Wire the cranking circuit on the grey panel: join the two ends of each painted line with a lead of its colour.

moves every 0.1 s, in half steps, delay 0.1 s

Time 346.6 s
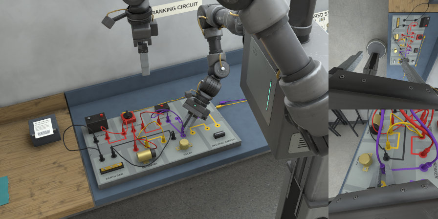C539 R503767547444569454436499577013e538671618 L476638477500600500488500599110e531563430

hold
R500500500
hold
hold
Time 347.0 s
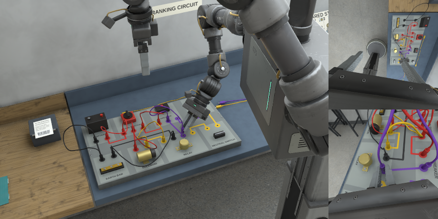C539 R503767547444569454436499577013e538671618 L475638477500600500488500599110e531563430

hold
hold
hold
hold
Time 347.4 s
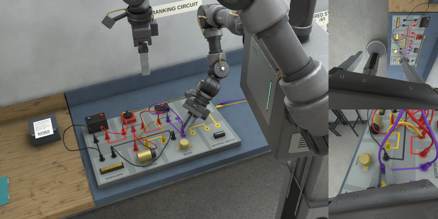C539 R503767547444569454436499577013e538671618 L476638477500600500488500599110e531563430

hold
hold
hold
hold
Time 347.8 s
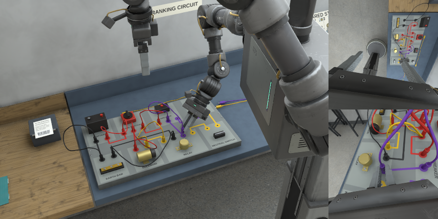C539 R503767547444569454436499577013e538671618 L475638477500600500488500599110e531563430

hold
hold
hold
hold
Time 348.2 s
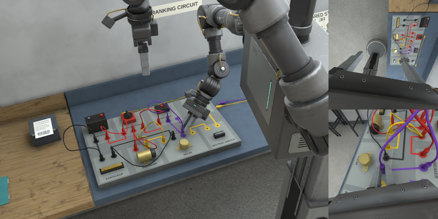C539 R503767547444569454436499577013e538671618 L475638477500600500488500599110e531563430

hold
hold
hold
R502504499
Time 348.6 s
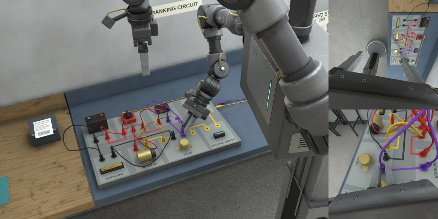C539 R503767547444569454436499577013e538671618 L475638477500600500488500599110e531563430

R503508498
R502514496
R501514497
R502514499
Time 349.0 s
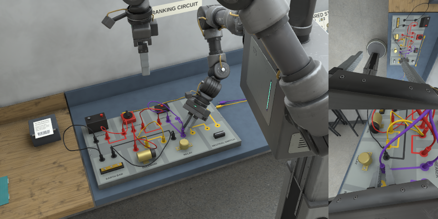C539 R504769547444569454436499577013e538673618 L475638477500600500488500599110e531563430

R503514501
hold
hold
hold
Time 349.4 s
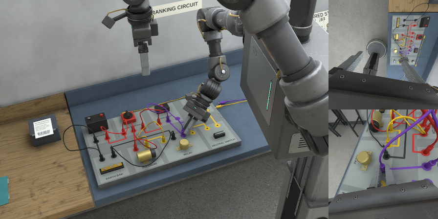C539 R504771546444568454436499577013e537674617 L476638477500600500488500599110e531563430

hold
hold
hold
R500514500
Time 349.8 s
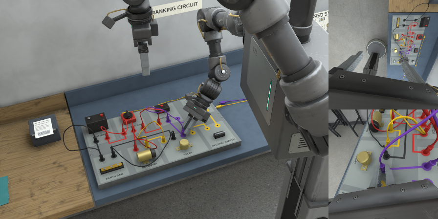C539 R504771546444568454436499577013e537674617 L476638477500600500488500599110e531563430

R500520500
R500522500
R500524500
R500520500
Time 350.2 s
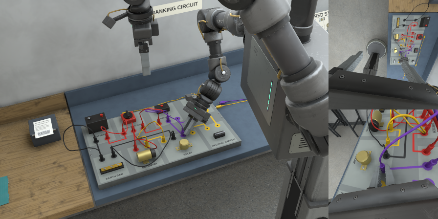C539 R504772546443568453436499577013e537676617 L476638477500600500488500599110e531563430

hold
hold
R500512500
R500506500
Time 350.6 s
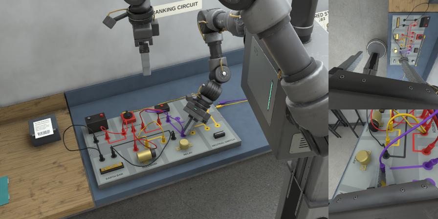C539 R504772546443567453436499577013e537676616 L476638477500600500488500599110e531563430

R500502500
R500500500
hold
hold
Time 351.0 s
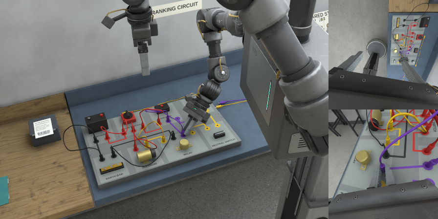C539 R504772546444569454436500577013e537675617 L475638477500600500488500599110e531563430

R500498500502500499518
hold
hold
R502500499
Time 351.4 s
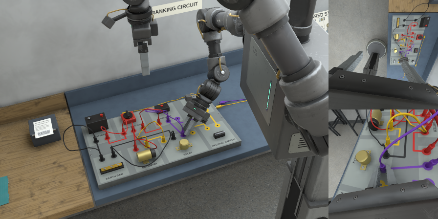C539 R503772546445569454436499577025e537675617 L475638477500600500488500599110e531563430

hold
hold
R501496502
R511484509
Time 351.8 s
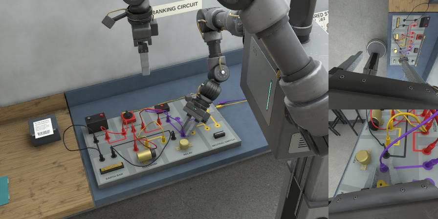C539 R504772546445569454436499577031e537675617 L476638477500600500488500599110e531563430

R525466519501498502500
R547444536505492507500
R561430550510484515500
R564434553518476529500
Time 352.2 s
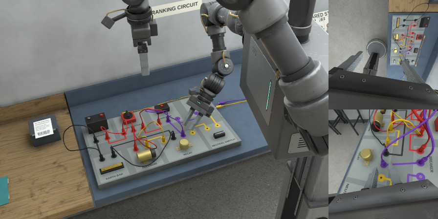C539 R509764551444569454433496574031e541669620 L475638477500600500488500599110e531563430

R555446547522468543500
R546460541526464552500e537492508
R542466539529464556500
R539474536532468556500
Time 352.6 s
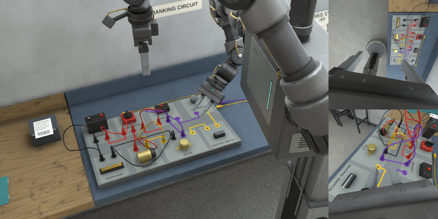C539 R520754560436560451425466557031e550661624 L476638477500600500488500599110e531563430

R538478534533470558500
R537482535535470558500e533534494
R538484537537472557500e541530496
R538488537539476553500e548528496
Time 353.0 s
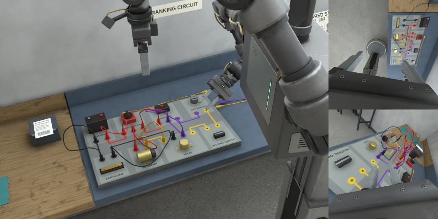C539 R527750567427545449435430530031e555665624 L475638477500600500488500599110e531563430

R534492535543476551500e545526495
R533494538549476549500e544516496
R532496539552476547500e547510497
R533498540555476544500e548502499
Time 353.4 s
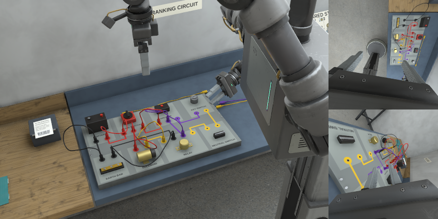C539 R534748575422535448464407492031e566670623 L475638477500600500488500599110e531563430

R533502540556476542500e548498499
R531506542559472537500e533490502
R530508543563470534500e524486503
R528510544563468532500e515480504
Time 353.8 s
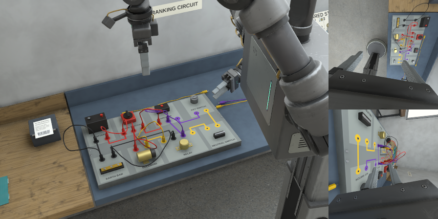C539 R540749583423535447493412452031e572668623 L476638477500600500488500599110e531563430

R530512543563468527500e516476506
R528514544563464524500e510470508
R528518544564462522500
R525522543562460520500
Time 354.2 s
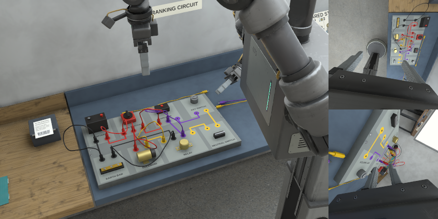C539 R545751591428543446518436425031e575664624 L475638477500600500488500599110e531563430

R525528543561458518500
R524534545560454517500
R521544544557452516500
R518554541551454518500
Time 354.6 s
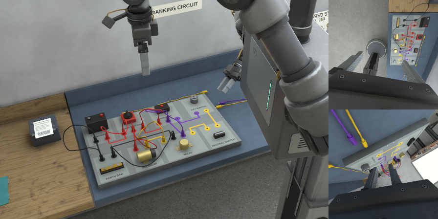C539 R550757599437556447547473416031e572661625 L475638477500600500488500599110e531563430

R511562534543460516500
R505562521528472512500
R500554510516486506500
R498538501
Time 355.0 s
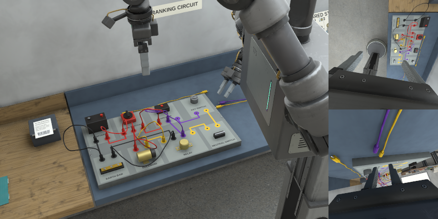C539 R552768605444564447568499426031e573665624 L476638477500600500488500599110e531564430

R497520499
hold
hold
R502500499
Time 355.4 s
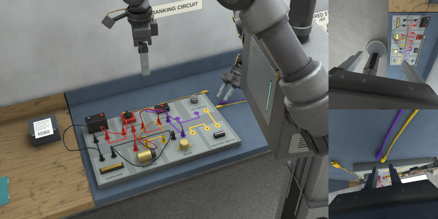C539 R551772605444564448568500427031e574669623 L475638477500600500488500599110e531563430

hold
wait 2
R494508492
R490518485
R484528480498502501500
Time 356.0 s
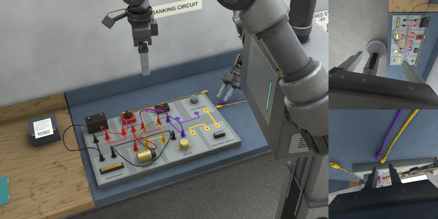C539 R551773604444565448568500426031e574669623 L476638477500600500488500599110e531564430

R484530480
R485530481500502500500
R488526486
R493516493
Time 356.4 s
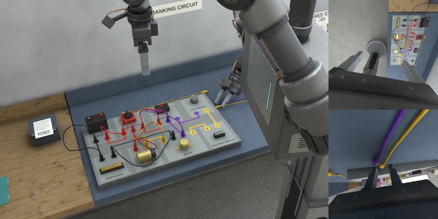C539 R548779601443564448567500426031e575673621 L476638477500600500488500599110e531564430

hold
hold
R500500500500500500469
hold
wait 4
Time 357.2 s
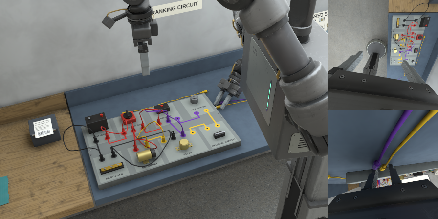C539 R547780600443564449567500426031e575675621 L475638477500600500488500599110e531564430

hold
hold
hold
hold
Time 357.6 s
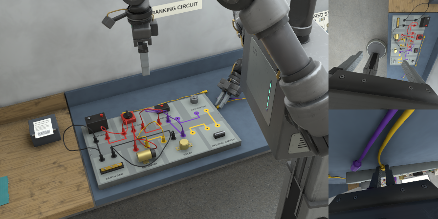C539 R547780600443564449567500426013e575675621 L476638477500600500488500599110e531564430

hold
hold
hold
R498480497
R495456496496504498500
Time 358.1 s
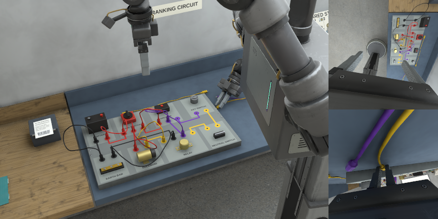C539 R547780600443564449567500426013e575675621 L475638477500600500488500599110e531564430

R491428494484512491500
R489414488469522483500
R489412484456526479500
R489418484449526479500
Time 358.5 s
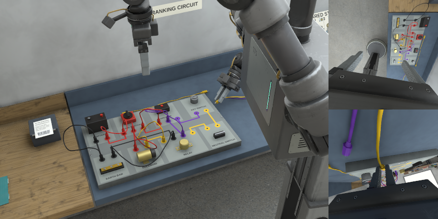C539 R546767599443562446559485420013e569662625 L475638477500600500488500599110e531563430

R491428484446524479500
R490434482446522479500
R489440481447520476500
R490442478447518473500
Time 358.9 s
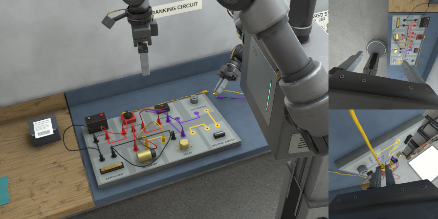C539 R544755596442552437544455422013e568659626 L475638477500600500488500599110e531564430

R487444475448518470500
R485448471448518468500
R480456468451518464500
R476464465452520458500
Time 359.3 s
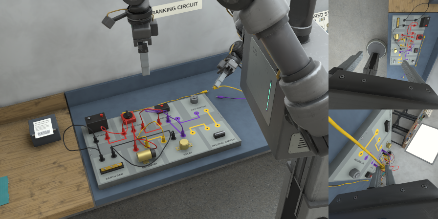C539 R541744592442540429523424439013e567657626 L475638477500600500488500599110e531564430

R472474459454520454500
R468486457457522452500
R467498452459526448500
R468506454462528446500
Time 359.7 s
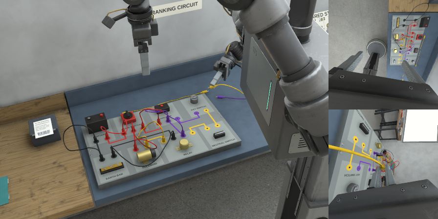C539 R535739583443534425487406468013e562654627 L475638477500600500488500599110e531564430

R470510453466532443500
R471512454469532441500
R473514453471536440500
R473514453473540441500
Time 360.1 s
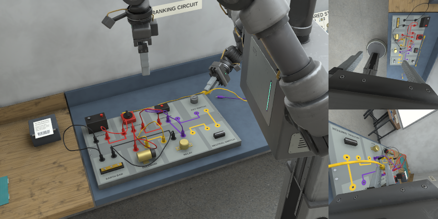C539 R529741574441539429448414496013e559651627 L476638477500600500488500599110e531564430

R474514452476544441500
R473512451479546442500
R473514451480550443500
R473514451481552445500
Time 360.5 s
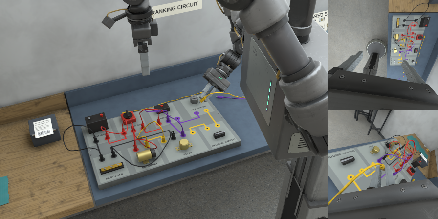C539 R525743566439550439425438524013e557650627 L475638477500600500488500599110e531564430

R472518449482554447500
R470520450484556448500
R469532451483558451500
R469544458481560455500
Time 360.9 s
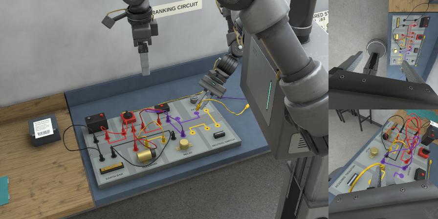C539 R519747557440565453423471557013e557652627 L475638477500600500488500599110e531564430

R475564471482554464500
R484576484484546470500
R494574495490528482500
R497560499
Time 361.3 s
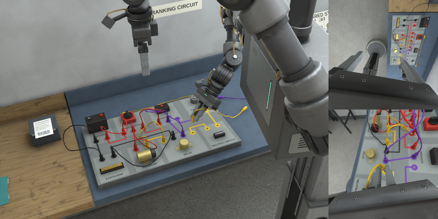C539 R514760550444576467447499585013e564670623 L476638477500600500488500599110e531564430

R500538500499502498500
R502520499
R500506500
hold
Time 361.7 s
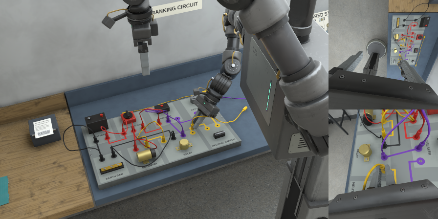C539 R514767550444576467450500586013e565674622 L475638477500600500488500599110e531563430

hold
hold
R502506499
R502514499
R502518499
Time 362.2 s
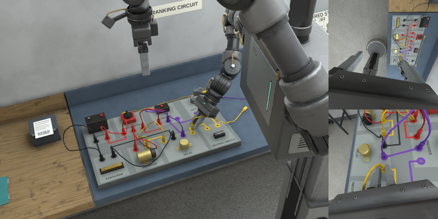C539 R514767550445576467449500586013e566675621 L475638477500600500488500599110e531564430

R502516499
R502514499
R500514500
hold
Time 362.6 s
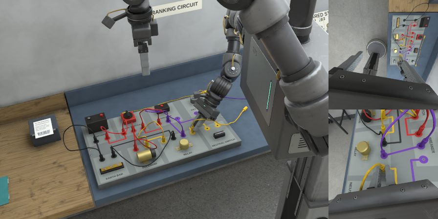C539 R514770550444576467449500586013e567677620 L476638477500600500488500599110e531563430

R500508500
hold
hold
R500512500
R502518499
